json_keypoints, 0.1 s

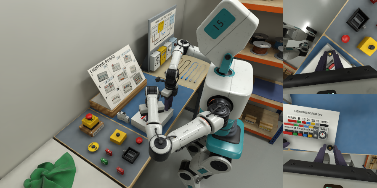R 332 41 77, 0 0 -100, -23 -97 0, 33. L 374 232 77, 0 0 -100, 78 62 0, 24. Base. Camera 111 895 926, 33 -69 -65, -91 -42 -2
{"right": {"points": [332.7, 40.8, 196.9, 338.2, 66.8, 76.9, 326.2, 15.4, 76.9]}, "left": {"points": [374.2, 231.7, 197.2, 391.4, 245.5, 77.2, 357.1, 218.1, 77.2]}, "base": [0.0, 0.0, 0.000]}

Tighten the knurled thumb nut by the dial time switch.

{"right": {"points": [332.8, 41.1, 196.9, 325.7, 66.7, 76.9, 338.8, 15.6, 76.9]}, "left": {"points": [374.0, 232.5, 198.3, 388.5, 244.4, 78.3, 359.5, 221.0, 78.2]}}
